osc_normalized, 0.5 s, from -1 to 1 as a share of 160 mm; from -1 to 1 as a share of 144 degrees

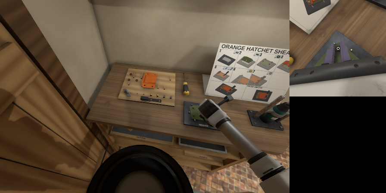R 582 -412 40, 39 -58 -72, -83 -56 0, 15. Base. Camera 243 -5 642, 61 -5 -79, -9 -100 0

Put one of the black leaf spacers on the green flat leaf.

[0.000, 0.001, 0.068, -0.003, -0.002, 0.000, 1.00, 0.000, 0.000, 0.000]
